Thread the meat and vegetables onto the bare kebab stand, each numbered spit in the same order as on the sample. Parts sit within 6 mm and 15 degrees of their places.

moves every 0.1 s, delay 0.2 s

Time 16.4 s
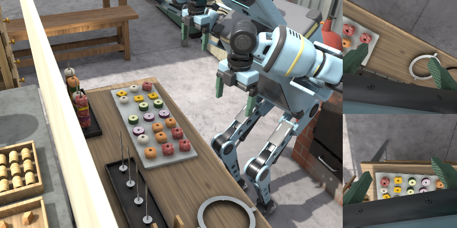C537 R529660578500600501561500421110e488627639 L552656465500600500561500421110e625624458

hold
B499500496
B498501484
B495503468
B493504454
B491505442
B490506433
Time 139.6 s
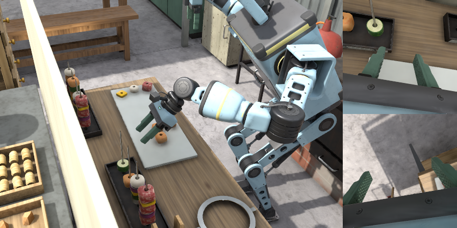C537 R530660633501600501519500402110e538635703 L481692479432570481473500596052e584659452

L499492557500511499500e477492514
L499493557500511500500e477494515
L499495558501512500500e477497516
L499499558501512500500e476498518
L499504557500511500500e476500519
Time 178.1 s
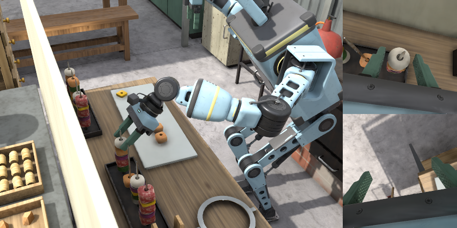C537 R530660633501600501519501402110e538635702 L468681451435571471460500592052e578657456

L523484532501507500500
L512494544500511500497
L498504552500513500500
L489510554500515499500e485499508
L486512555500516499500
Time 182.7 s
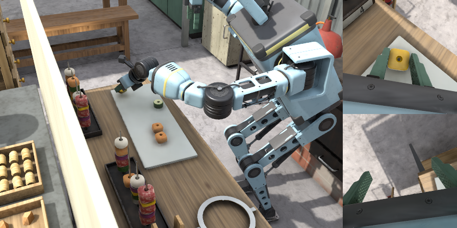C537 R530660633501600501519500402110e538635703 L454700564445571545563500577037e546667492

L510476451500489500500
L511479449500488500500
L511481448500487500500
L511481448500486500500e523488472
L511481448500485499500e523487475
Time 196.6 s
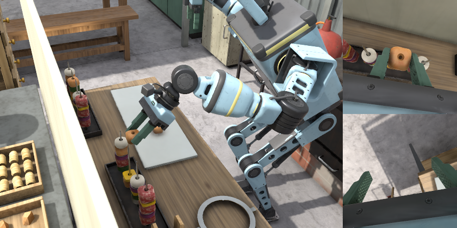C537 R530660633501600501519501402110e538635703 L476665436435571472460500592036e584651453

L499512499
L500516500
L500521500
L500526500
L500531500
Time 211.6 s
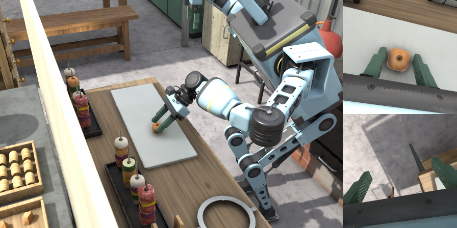C537 R530660633501600501519500402110e538635703 L493707504433570476466500594049e577667456

L500506500500500500500
L500504500500500500497
L500501500500500500500
L500500500500500500497
hold
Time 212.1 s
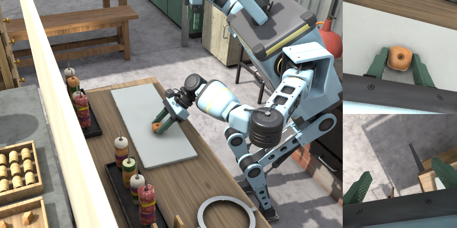C537 R530660633501600501519500402110e538635703 L493710504434571475465500594043e576668457

L500500500500500500497
hold
L500500500500500500497
L500496500
L500489500
L500477498e502488498
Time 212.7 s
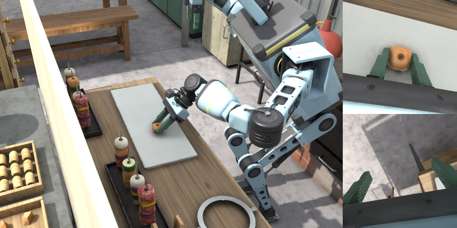C537 R530660633501600501519500402110e538635703 L493710504434571475465500594037e577668457

L499464495e503481497
L497459483e509481494
L496464469500499500500e515485491
L494469458e522487488
L494474452500498500500
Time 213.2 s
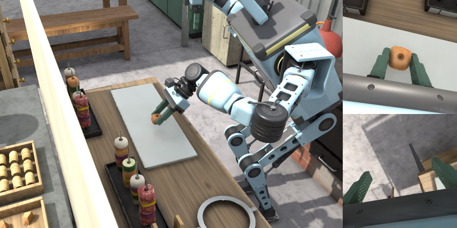C537 R530660633501600501519500402110e538635703 L492694499434571475465500594036e580660454

L493474450
L493478451500499500500
L493476451500498501500
L493477450
L493476451500499500500
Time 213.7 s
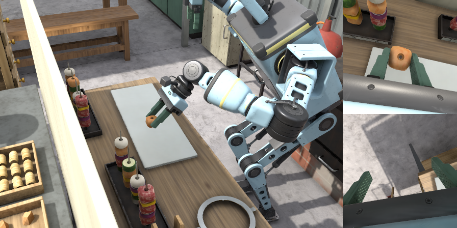C537 R530660633501600501519500402110e538634703 L488680473435571474463500593036e590657450

L493476451500498500500
Re500501500 L493477453e501491500
L494479456
L496483465
L497489478
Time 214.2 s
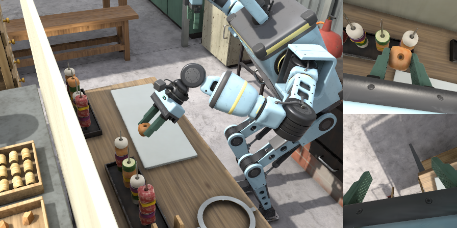C537 R530660633501600501519500402110e538634703 L485668447435571472460500592036e592653449

L498494488
hold
hold
hold
hold
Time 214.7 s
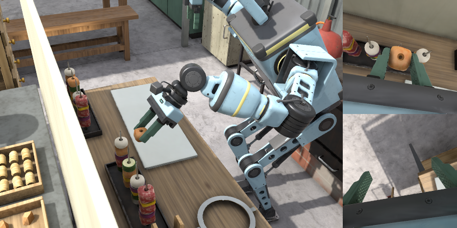C537 R530660633501600501519501402110e538634703 L483664438435571472460500592036e591652450

L490501496
L481501492
L479503492
L483504493
L489505495
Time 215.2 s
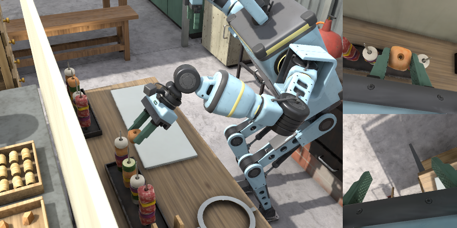C537 R530660633501600501519501402110e538634703 L478664436435571472460500592036e587652451

L495508497
L498512499
L499516499
L500523500
L500530500
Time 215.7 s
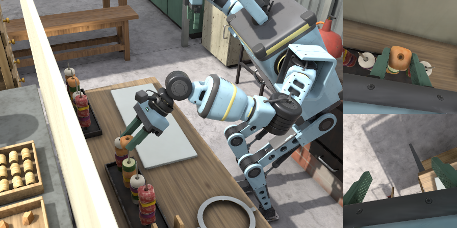C537 R530660633501600501519500402110e538634703 L474670435435571472460500592036e583654453

L500530500
L500524500
L500515500
L500507500500500500512
L500502500
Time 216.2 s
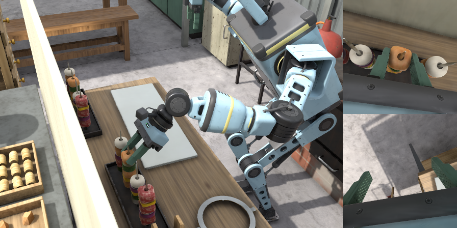C537 R530660633501600501519500402110e538634703 L474683435435571472460500592036e585659452

hold
hold
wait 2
L505496502e504496498
L512491505e511494495
L523483510e519494492
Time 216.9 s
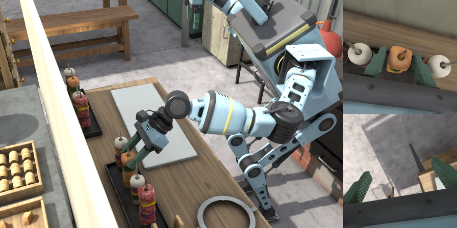C537 R530660633501600501519500402110e538634703 L475683435435571472460500592048e586659451

L532478514e525495490
L535467515e528490490
L535464515
L531459514
L526462512
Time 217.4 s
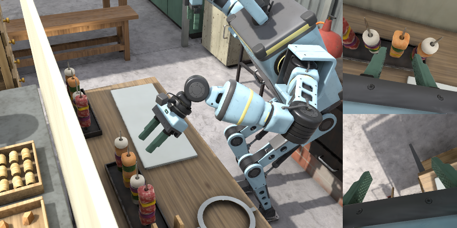C537 R530660633501600501519501402110e538635703 L491669442435570472460500592048e598655447

L518471508
L511483505
L505493502
L502497500
L500499500
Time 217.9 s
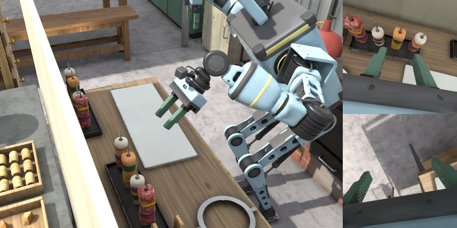C537 R530660633501600501519500402110e538634703 L499656446435571472460500592048e602652446

hold
hold
hold
hold
hold
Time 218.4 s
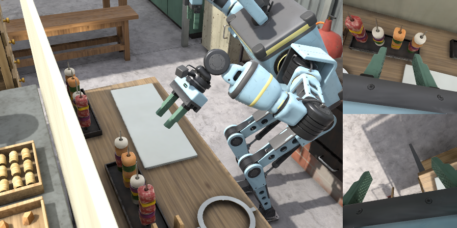C537 R530660633501600501519500402110e538634703 L499656446435571472460500592048e602652446

hold
hold
hold
hold
hold
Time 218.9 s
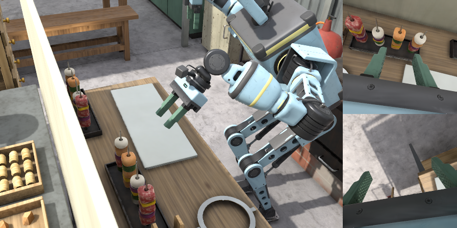C537 R530660633501600501519500402110e538634703 L499656446435571472460500592048e602652446

done
